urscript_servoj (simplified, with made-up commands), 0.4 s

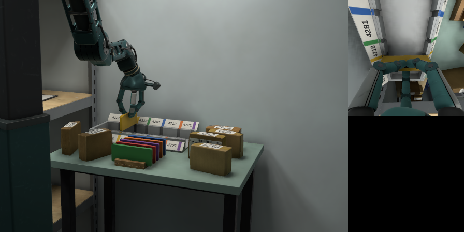R joints -24 27 64 -21 -60 -136, 544 187 92, -5 7 -100, -97 21 6, 5, tips 0 -8 149, 7 4 149, -15 8 152. Torso joints 835. Base. Camera -704 -906 455, 79 57 -22, 59 -81 2
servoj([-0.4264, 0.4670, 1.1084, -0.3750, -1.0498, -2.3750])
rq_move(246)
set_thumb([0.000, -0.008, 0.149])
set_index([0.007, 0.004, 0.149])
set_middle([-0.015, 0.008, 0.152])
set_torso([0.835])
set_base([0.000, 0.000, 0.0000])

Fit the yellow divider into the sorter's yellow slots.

servoj([-0.4236, 0.4809, 1.0587, -0.3726, -1.0277, -2.3687])
rq_move(255)
set_thumb([0.000, 0.000, 0.145])
set_index([-0.006, -0.003, 0.140])
set_middle([0.006, -0.003, 0.139])
set_base([0.000, 0.000, 0.0004])
